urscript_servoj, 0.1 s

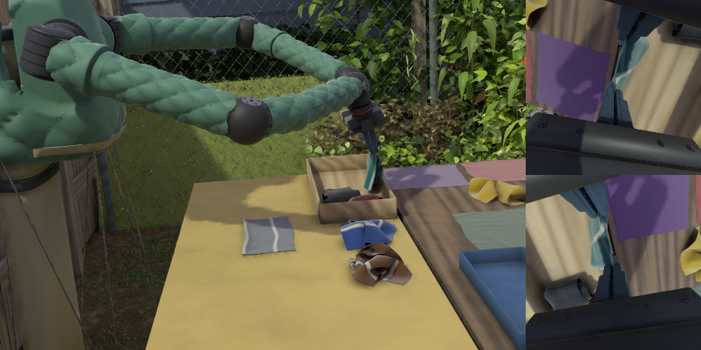R joints 69 16 -77 77 60 -77 -35, 927 85 145, 25 15 -96, 96 4 26, 3. L joints 86 38 -104 87 79 -58 -35, 922 176 145, 26 -13 -96, -97 -4 -26, 2. Torso joints 785. Base. Camera 717 -2038 679, -6 96 -27, 100 4 -8
servoj([1.2024, 0.2735, -1.3411, 1.3359, 1.0484, -1.3356, -0.6030]) # right
rq_move(247) # right
servoj([1.5063, 0.6576, -1.8146, 1.5201, 1.3814, -1.0113, -0.6097]) # left
rq_move(249) # left
set_torso([0.785])
set_base([0.000, 0.000, 0.0000])

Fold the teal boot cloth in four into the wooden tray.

servoj([1.1948, 0.2820, -1.3422, 1.3521, 1.0366, -1.3254, -0.5939]) # right
rq_move(241) # right
servoj([1.5053, 0.6611, -1.8194, 1.5328, 1.3610, -1.0060, -0.5934]) # left
rq_move(255) # left
